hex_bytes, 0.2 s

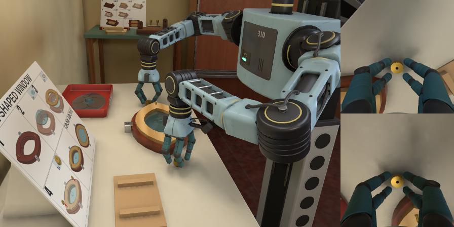R -75 468 1202, 0 100 0, 99 0 -13, 24, tips 19 -20 131, 19 20 131, -19 20 131, -19 -20 131. L 36 467 754, 0 100 0, -48 0 -88, 24, tips 19 21 131, 19 -20 131, -19 -20 131, -19 20 131. Base. Camera 493, 1 40 92, 100 -3 0

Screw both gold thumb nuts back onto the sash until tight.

7FF7FD83D80C7E478BC618008008008008008008008008008008008007FA8088327ED7F07A2C6C800800800800800800800800800800800800800800800
